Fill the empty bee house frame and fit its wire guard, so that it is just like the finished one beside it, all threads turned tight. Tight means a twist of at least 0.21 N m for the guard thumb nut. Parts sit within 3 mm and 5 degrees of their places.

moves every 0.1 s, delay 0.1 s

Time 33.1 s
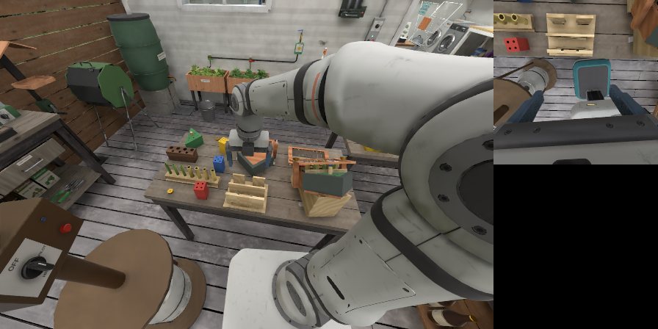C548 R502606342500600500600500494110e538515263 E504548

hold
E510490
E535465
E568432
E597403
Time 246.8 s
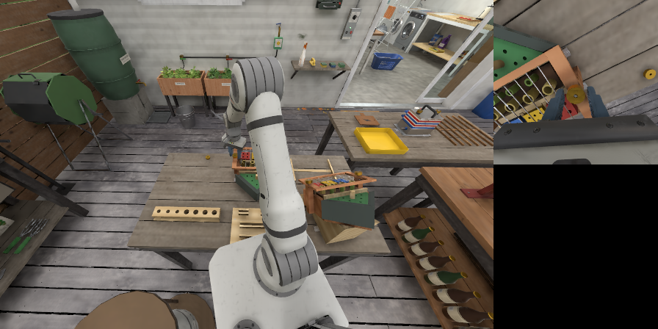C550 R484663401500600500405500531038e505540337 E483550

R500500500501489500500
R500500499500531500500
R500499499500553500500
R501500500500557500500
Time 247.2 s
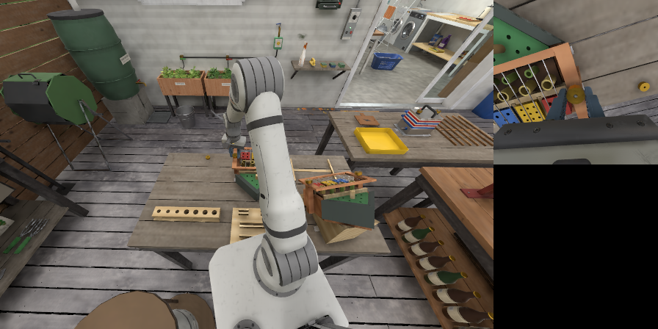C550 R484664401500600500405500532029e505540337 E483550

R500500500500557500500
R500500500500558500496
R500500500500558501500
R500500500500557501500
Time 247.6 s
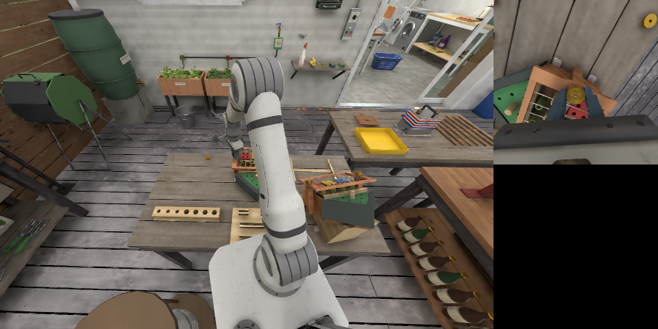C550 R484664401501600501461500592029e505540337 E483550

R500500500500557500500
R500500500499557500500
R500500500500557500500
R500500500500557501500
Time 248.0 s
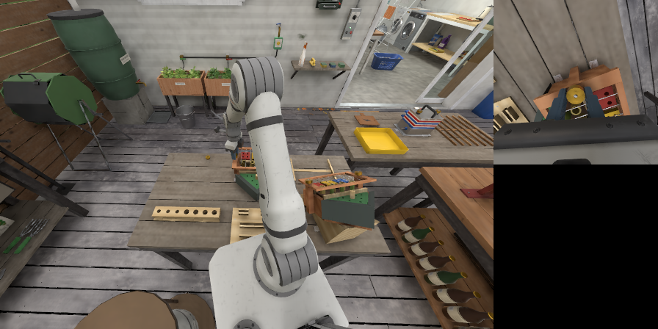C550 R484664401500600500541500591029e505540337 E483550

R500500500500557501500
R500500501500557500500
R500500501500557500500
R500500501500557500500
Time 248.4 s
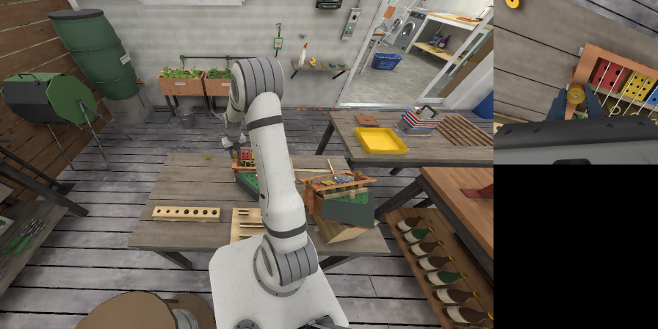C550 R484664401500600500595500531029e505540337 E483550

R501500501500557500500
R501500501500557500500
R501500501500557500500
R501500501500558500500
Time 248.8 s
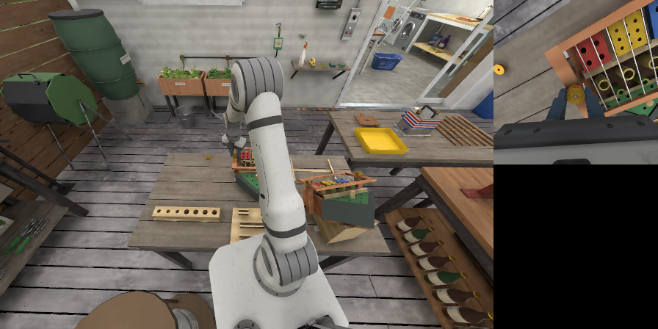C550 R484664401500600500581500442029e505541337 E483550

R501500501500558500500
R501500501500557500500
R501500500500557500500
R501500500500557500500
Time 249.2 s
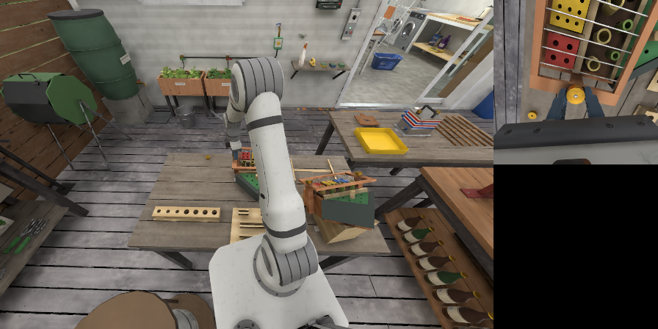C550 R484664401500600500521500402029e505541338 E483550

R501500500500557500500
R501500500500557500500
R501500500500557500500
R501500500500553500500
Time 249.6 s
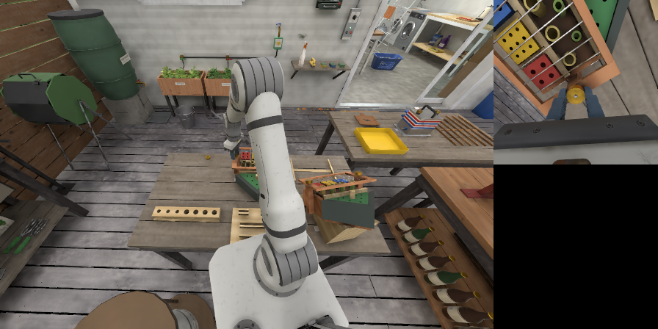C550 R484664401500600500442500419029e505540337 E483550

R501500500500534500500
R501500500500513500500
hold
R501500500500500500500
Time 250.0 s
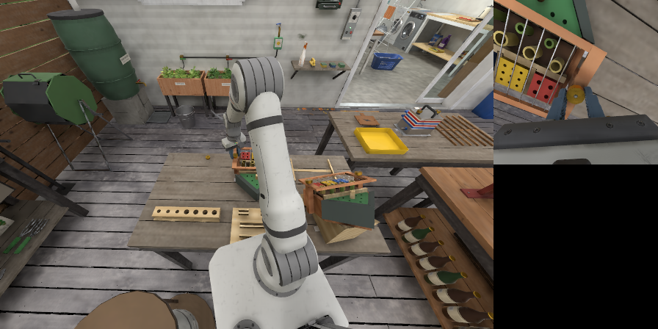C550 R484664401500600500414500449029e505540337 E483550

R501500500500496500510
R501500500500477500508
R501500500500457500500
R500499500500446500500
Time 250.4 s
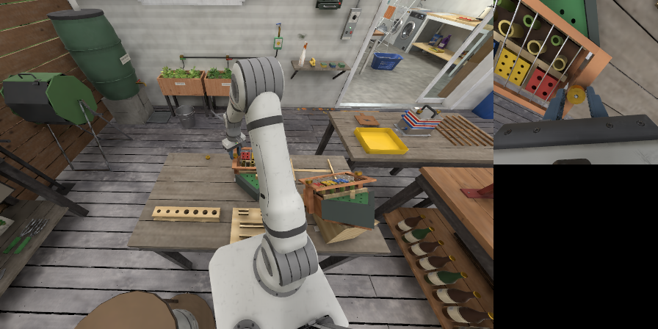C550 R484664401500600500427500431037e505541337 E483550

R500499500500444500500
R500500500500444500500
R500500500500445500500
R500500499500445500500
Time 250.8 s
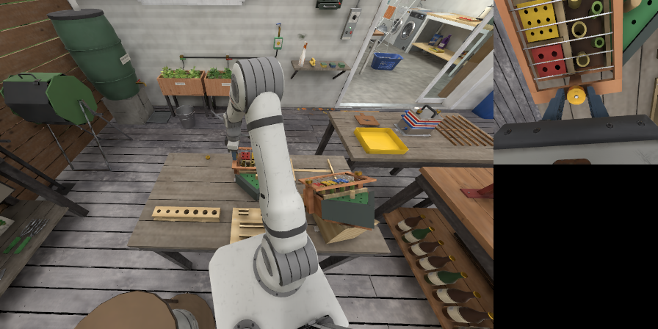C550 R484664401500600500500500400037e505541337 E483550

R500500499501444500500
R500500500501444500500
R500499500500444500500
R500499500500444499500
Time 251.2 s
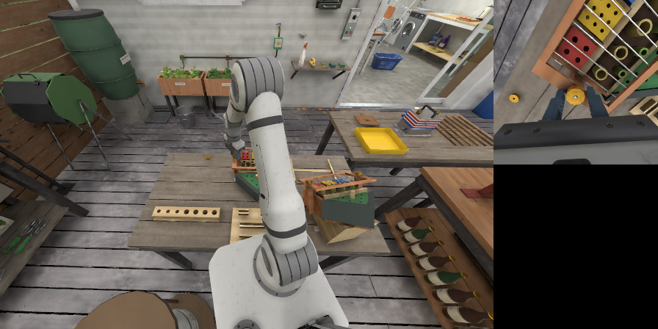C550 R484664401500600500579500439037e505540337 E483550

R500500500500445499500
R500500500500445500500
R500500500500444500500
R500500500500444500500
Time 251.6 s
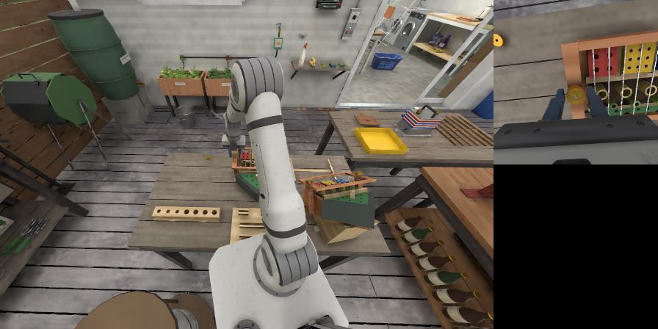C550 R484664401500600500600500505037e505540337 E483550

R500500499500444500500
R500500500500445500500
R500499500500445500500
R500499500500444499500
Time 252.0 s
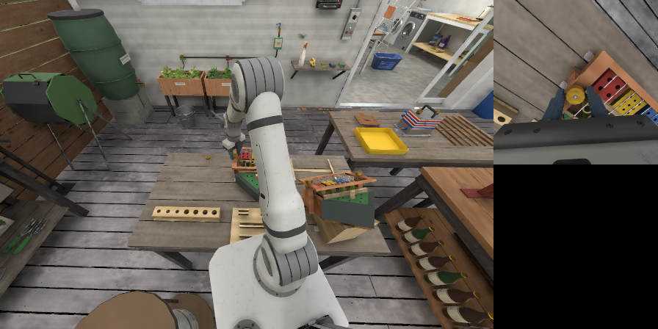C550 R484664401500600500565500576037e505540337 E483550

R500500500500444499500
R500500500500444500500
R500500500500445500500
R501500499500445500500
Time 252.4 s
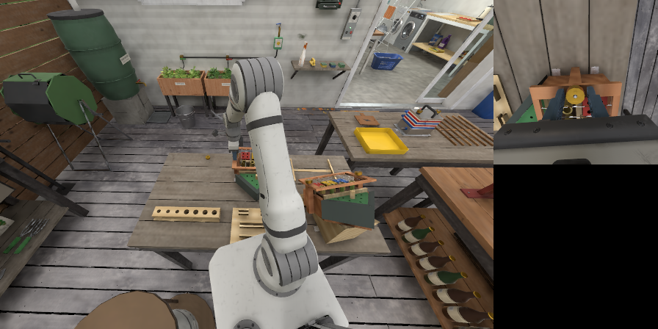C550 R484664401500600500489500599037e505541337 E483550

R500500499500444500500
R500500500500444500500
R500499500501445500500
R500499500500445500500
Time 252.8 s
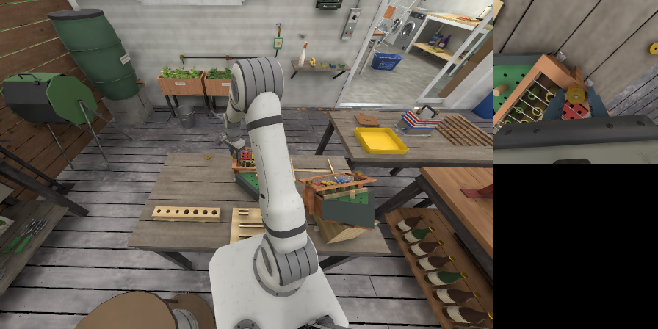C550 R484664401501600500420500560037e505541337 E483550

R500499500500451500489
R500500500500488500500
R500500500500529500500
R500500500500550500500
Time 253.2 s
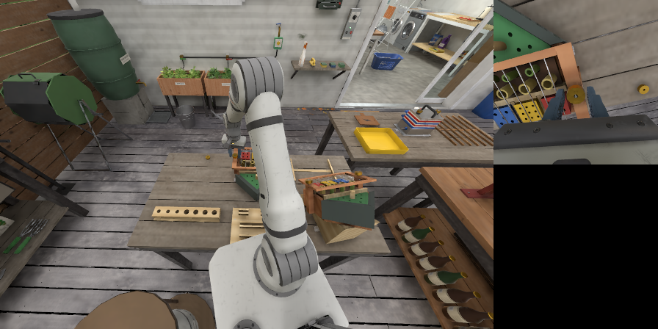C550 R484664401500600500403500525037e505540337 E483550

R500500500500554500500
R500500500500554500500
R500500500500554500500
R500500500500554500500
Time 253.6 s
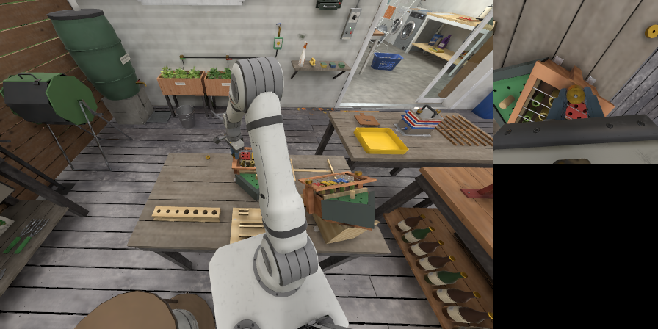C550 R484664401500600500449500586028e505541337 E483550

R500500500500554500500
R500500500500554500500
R500500500500554500500
R500500500500554500500
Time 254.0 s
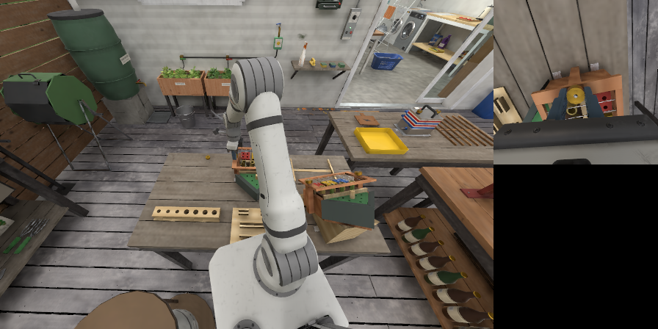C550 R484664401501600500526500597028e505541337 E483550

R500500500500554500500
R500500501500555500500
R500500501500555500500
R500500501501554500500
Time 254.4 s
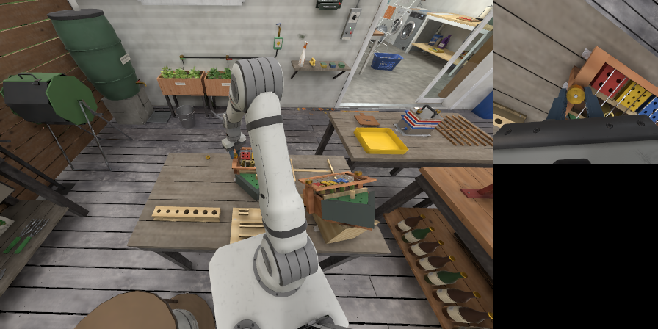C550 R484664401500600500587500549028e505541338 E483550

R500500501501554500500
R501500501500554500500
R501500501500554501500
R501500501500554500500
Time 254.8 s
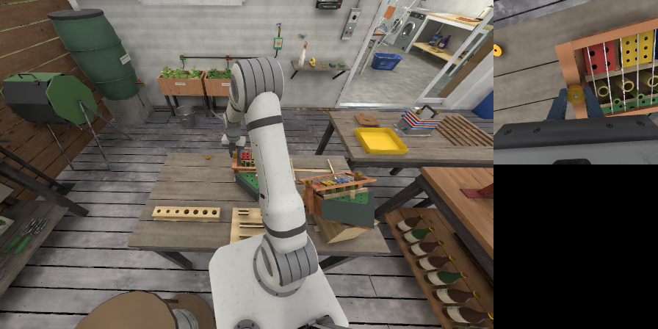C550 R484664401500600500596500473028e505541338 E483550

R501500501500550500500
R501500501500532500497
R501500500501513500500
hold
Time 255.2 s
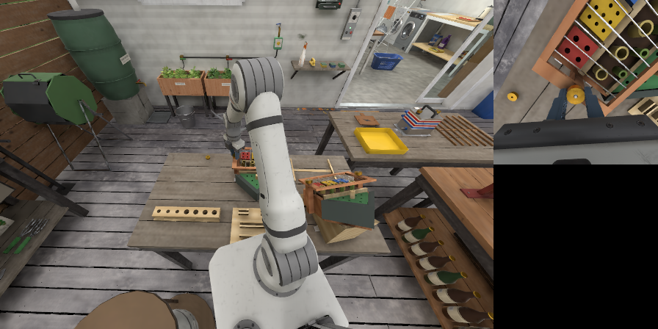C550 R484664401500600500566500425028e505541338 E483550

hold
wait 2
R501500500500507500490
R501500500500515500490
R501500500500518500490
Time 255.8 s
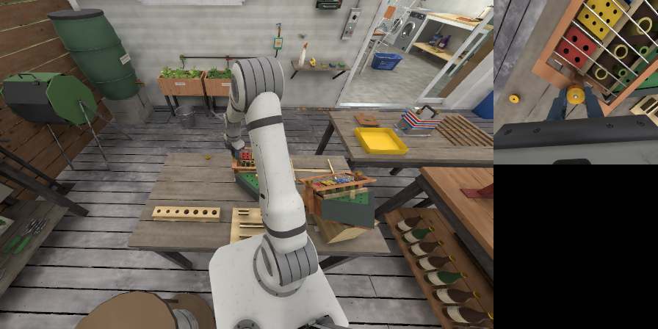C550 R484664401500600500562500422028e505540337 E483550

R501500500500519500500
R501500500500519500500
R501500500500519500500
R501500500500519500500
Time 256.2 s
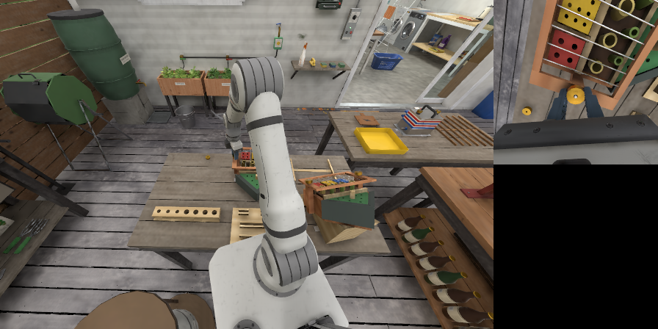C550 R484664401500600500539500408027e505540337 E483550

R501500500500519500500
R501500500500519500500
R501500500500519500500
R501500500500519500500
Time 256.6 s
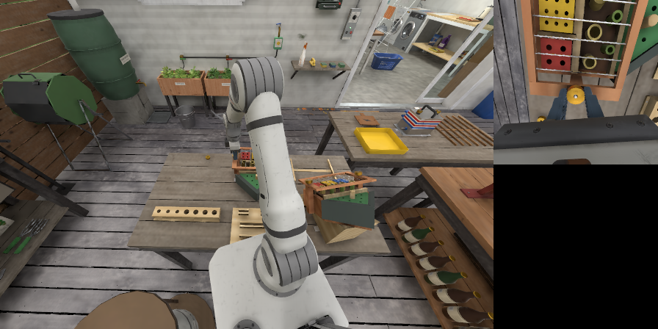C550 R484664401500600500512500401027e505540337 E483550

R501500500500519500500
R501500500500519500500
R501500500500519500500
R501500500500519500500
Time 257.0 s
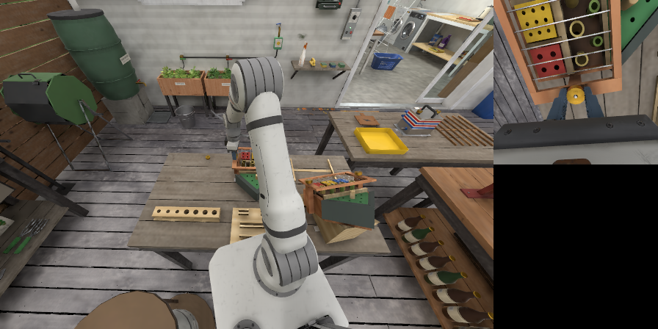C550 R484664401500600500484500401027e505540337 E483550

R501500500500519500500
R501500500500519500500
R501500500500519500500
R501500500500520500500
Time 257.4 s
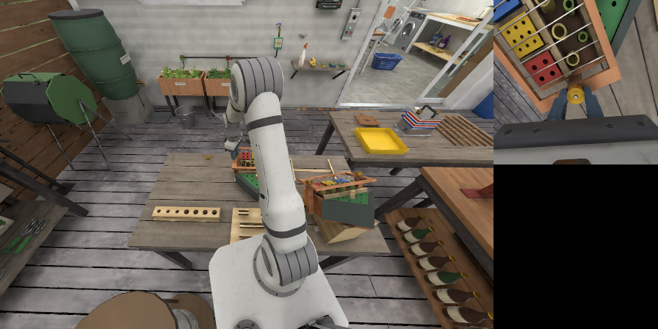C550 R484664401501600500457500410027e505541337 E483550

R501499500500519500500
R501499500500515500500
R500500500500499500500
hold
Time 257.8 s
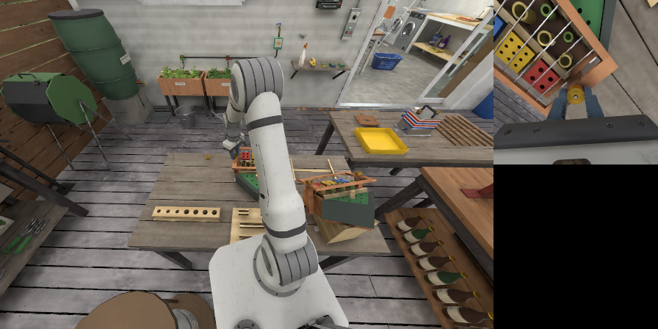C550 R484664401501600500437500422027e505541337 E483550

hold
hold
hold
R500500500500498500510
hold
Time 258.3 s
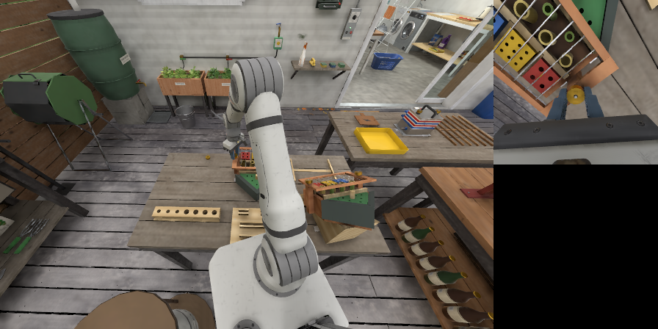C550 R484664401500600500440500420027e505541337 E483550

R500500500500499500500
hold
R500499500
R500494500
